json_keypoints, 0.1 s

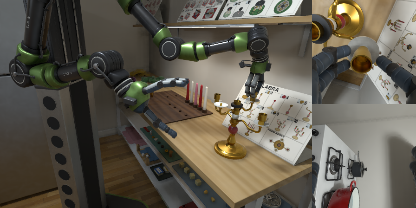R 437 -286 342, 97 -18 -14, 14 -2 99, 126, tips 0 -75 146, 12 74 147, -12 74 147. L 713 152 274, -3 -2 -100, 57 82 -3, 35, tips 0 26 145, 12 -26 146, -12 -26 146. Base. Camera 504 -754 535, -23 90 -36, 97 25 0
{"right": {"points": [320.2, -264.2, 358.8, 427.0, -284.2, 269.9, 447.0, -287.4, 414.6], "thumb": [0.0, -74.9, 145.6], "index": [11.5, 73.7, 146.7], "middle": [-11.5, 73.7, 146.7]}, "left": {"points": [716.6, 154.5, 393.9, 729.3, 174.8, 273.1, 697.6, 129.3, 274.9], "thumb": [0.0, 26.2, 144.7], "index": [11.5, -26.2, 146.4], "middle": [-11.5, -26.5, 146.5]}, "base": [0.0, 0.0, 0.000]}

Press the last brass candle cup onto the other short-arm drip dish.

{"right": {"points": [319.9, -264.3, 358.7, 426.9, -284.3, 269.9, 446.7, -287.6, 414.6], "thumb": [0.0, -74.8, 145.6], "index": [11.5, 73.6, 146.8], "middle": [-11.5, 73.6, 146.8]}, "left": {"points": [708.1, 161.7, 414.2, 721.8, 184.5, 293.3, 687.9, 134.0, 295.3], "thumb": [0.0, 29.6, 145.7], "index": [11.5, -28.7, 146.4], "middle": [-11.5, -28.9, 146.4]}, "base": [0.0, -0.1, 0.000]}
